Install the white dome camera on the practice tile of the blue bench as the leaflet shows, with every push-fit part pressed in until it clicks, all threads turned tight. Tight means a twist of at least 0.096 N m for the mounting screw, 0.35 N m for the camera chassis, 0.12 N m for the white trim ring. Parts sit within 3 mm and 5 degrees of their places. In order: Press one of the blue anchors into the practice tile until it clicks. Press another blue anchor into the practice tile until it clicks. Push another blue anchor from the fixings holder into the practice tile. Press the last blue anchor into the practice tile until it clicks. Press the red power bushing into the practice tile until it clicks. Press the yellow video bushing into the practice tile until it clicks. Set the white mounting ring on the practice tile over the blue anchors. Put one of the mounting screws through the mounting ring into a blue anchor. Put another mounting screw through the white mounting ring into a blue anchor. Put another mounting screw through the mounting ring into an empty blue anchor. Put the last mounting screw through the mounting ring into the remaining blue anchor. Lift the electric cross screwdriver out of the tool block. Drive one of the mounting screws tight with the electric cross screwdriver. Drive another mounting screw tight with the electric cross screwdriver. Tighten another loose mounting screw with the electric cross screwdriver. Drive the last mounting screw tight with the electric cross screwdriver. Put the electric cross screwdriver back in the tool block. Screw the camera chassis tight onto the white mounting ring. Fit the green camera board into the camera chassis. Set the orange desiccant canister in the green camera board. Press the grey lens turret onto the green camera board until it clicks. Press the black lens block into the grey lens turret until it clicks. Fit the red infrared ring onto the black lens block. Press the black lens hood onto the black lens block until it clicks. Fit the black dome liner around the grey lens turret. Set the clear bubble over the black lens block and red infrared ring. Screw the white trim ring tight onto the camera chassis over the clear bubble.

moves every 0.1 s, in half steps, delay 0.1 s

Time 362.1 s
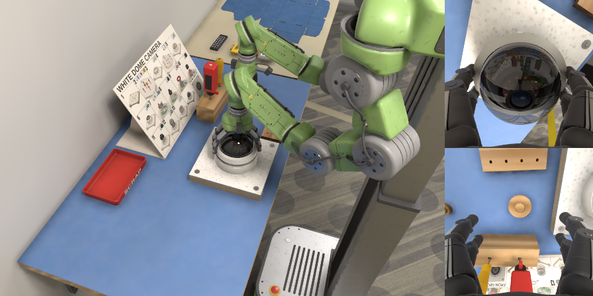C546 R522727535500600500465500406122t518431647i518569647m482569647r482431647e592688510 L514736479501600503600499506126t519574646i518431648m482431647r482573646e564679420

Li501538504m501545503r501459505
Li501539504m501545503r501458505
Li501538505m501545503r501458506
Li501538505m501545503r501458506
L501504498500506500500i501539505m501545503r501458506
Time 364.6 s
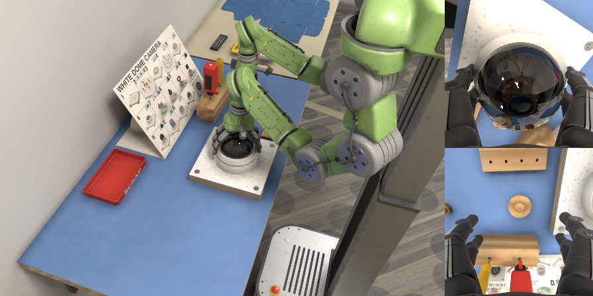C546 R523727534500600500465500406122t518431647i518569647m482569647r482431647e592688510 L515737479499600498401499511126t519574646i518431648m482431647r482573646e563689422

L501500498500606502500i501538505m501546503r501458506
L501500498500604502500i501538504m501546502r501458505
L501500498500598502500i501538504m501547502r501458505
L501500498500588502500i501538504m501547502r501458505
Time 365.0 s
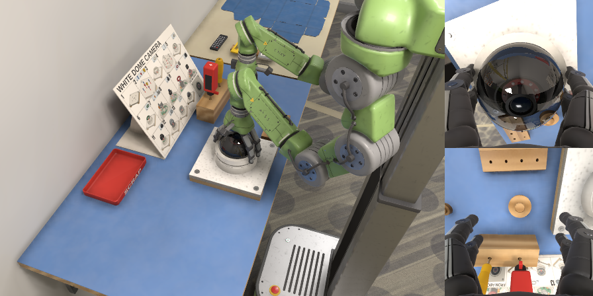C546 R522727534500600500465500406122t518431647i518569647m482569647r482431647e592688510 L515737479498600499434499575126t519574646i518431648m482431647r482573646e563691421

L501500498500574502500i501537505m501547503r501458506
L501500498500558502500i501537505m501546503r501458506
L501500498500534502500i501537505m501546503r501458506
Lt498476506i501537505m501546503r501458506
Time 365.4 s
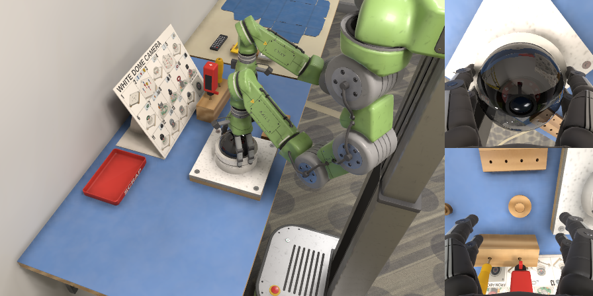C546 R522727535500600500465500406122t518431647i518569647m482569647r482431647e592688510 L514737479497600500471499596126t519574646i518431648m482431647r482573646e564693421

Li502537504m501547502r501458505
Li502537504m501547502r501458505
L502500500502500500500t499482505i501528505m501535504r501469506
Lt500494502i500509502m500512503r500490503
Lt500501500i500499500m500499500r500501500
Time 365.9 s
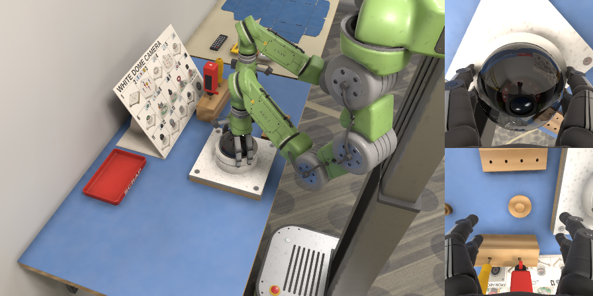C546 R522727534500600500465500406122t518431647i518569647m482569647r482431647e592688510 L515737479497600500472499596126t519575646i518430647m482430646r482574646e564693421

Lt500501500i500499500m500499500
Lt500501500i500499500m500499501r500501500
Lt500502499i500499500m500499501r500501500
Lt500505497i500495498m500494498r500505498
Lt499507495i500490495m500490495r500507496
Lt499504497r500505497
Li500494497m500495497
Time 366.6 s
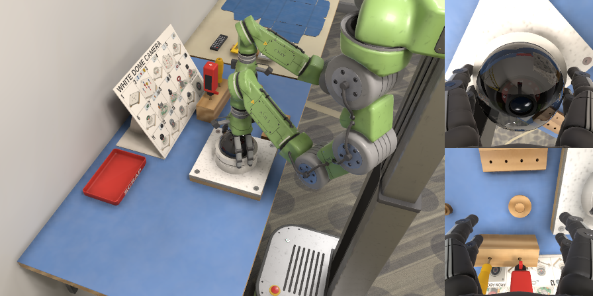C546 R523727534500600500465500406122t518431647i518569647m482569647r482431647e592688510 L515737479497600501472499596126t519582642i518422644m482421644r482580643e564693421

Lt500499501i500498499
hold
hold
hold
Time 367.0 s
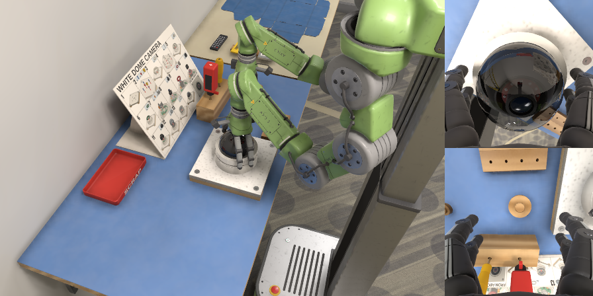C546 R522727535500600500465500406122t518431647i518569647m482569647r482431647e592688510 L515737479497600501472499596126t518582642i518418642m482418642r482582642e564693421

L501498498500496500500
L501498498500476500500
L502500500500450500500
L502500501500426500500
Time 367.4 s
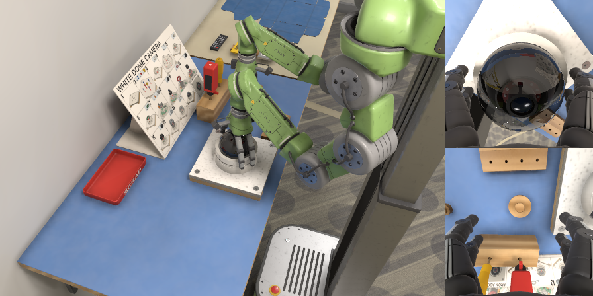C546 R522727534500600500465500406122t518431647i518569647m482569647r482431647e592688510 L515737479497600500455499589126t519582642i518418642m482418642r482582642e564692421

L502498501500410500500
L502498501500402500500
L502498501500398500500
L502500500500396500500
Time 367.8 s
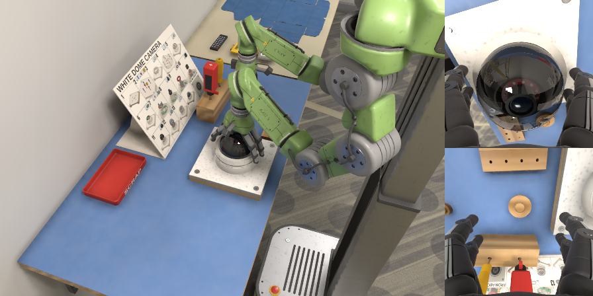C546 R522727535500600500465500406122t518431647i518569647m482569647r482431647e592688510 L515737479498600498409499541126t519582642i518418642m482418642r482582642e563689421

L502500500500394500500
L500498500500394500500
L500498500502396500500
L500498500502396500500
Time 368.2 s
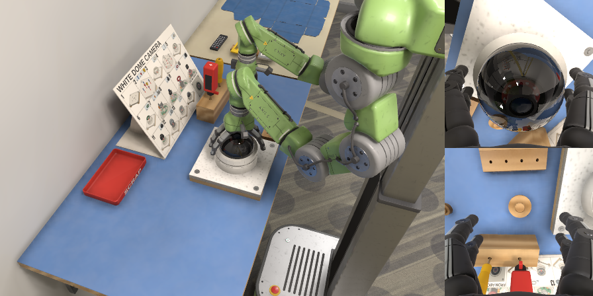C546 R522727535500600500465500406122t518431647i518569647m482569647r482431647e592688510 L515737480500600498406499467126t519582642i518418642m482418642r482582642e563686422

L500500500500394500500e497492503
L498498500500394500500
L500498498500396500500
L500498498500396500500
